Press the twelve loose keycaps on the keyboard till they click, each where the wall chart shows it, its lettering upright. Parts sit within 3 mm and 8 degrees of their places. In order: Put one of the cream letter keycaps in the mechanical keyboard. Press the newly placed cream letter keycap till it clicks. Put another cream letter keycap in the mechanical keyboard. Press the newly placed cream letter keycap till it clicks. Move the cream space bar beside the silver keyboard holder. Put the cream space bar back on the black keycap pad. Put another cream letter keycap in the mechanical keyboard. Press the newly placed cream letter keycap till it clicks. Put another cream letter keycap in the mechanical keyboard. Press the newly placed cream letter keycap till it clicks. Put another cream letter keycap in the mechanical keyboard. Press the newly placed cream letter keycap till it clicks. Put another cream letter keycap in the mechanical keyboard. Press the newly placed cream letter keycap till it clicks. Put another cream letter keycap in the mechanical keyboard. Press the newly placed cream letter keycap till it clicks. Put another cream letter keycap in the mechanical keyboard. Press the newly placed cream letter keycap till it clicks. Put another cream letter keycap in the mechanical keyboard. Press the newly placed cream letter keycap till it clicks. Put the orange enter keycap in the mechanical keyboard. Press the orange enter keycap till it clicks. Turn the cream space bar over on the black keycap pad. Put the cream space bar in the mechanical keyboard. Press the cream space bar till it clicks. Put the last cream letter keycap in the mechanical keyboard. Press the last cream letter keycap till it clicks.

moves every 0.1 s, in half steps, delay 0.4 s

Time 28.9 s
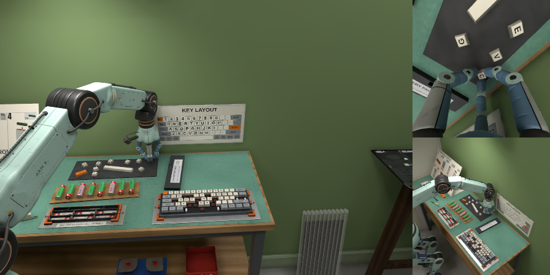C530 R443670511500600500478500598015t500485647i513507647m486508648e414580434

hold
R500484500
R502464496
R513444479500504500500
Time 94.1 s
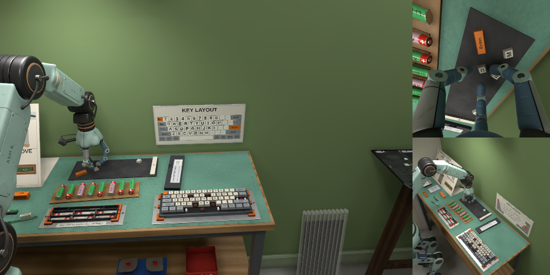C530 R393666495501600499506501600036t500474646i522513647m478513646e390556422

Rt500505500i495497500m504498500
R500508500
R500514500t500505500i495497500m504498500
R499514498t500505500i495497499m504497500
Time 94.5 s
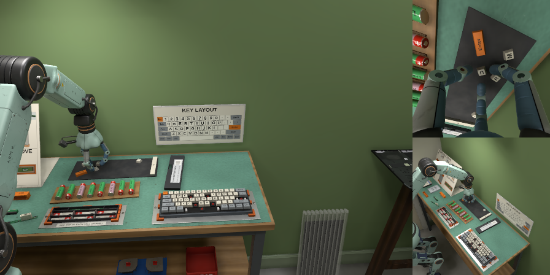C530 R392667495500600500506500600036t500474646i522513647m478513646e390556422

R500510500t500505500i495497499m504497500
R500506500t500505500i496497500m504497500
R500504500t500505500i496498500m504498500
Rt500505500i496498500m504498500
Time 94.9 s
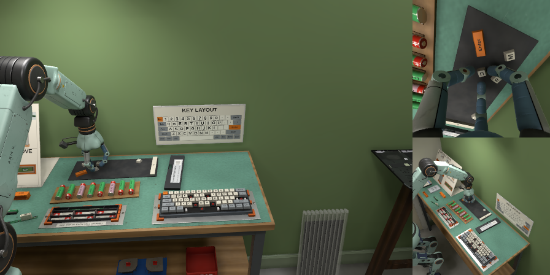C530 R393668495500600500506500600027t500479646i518511647m481511646e390557423

Rt500501500i499500500m501500500
Rt500503498i496497497m504497497
Ri496497497m504497497
hold
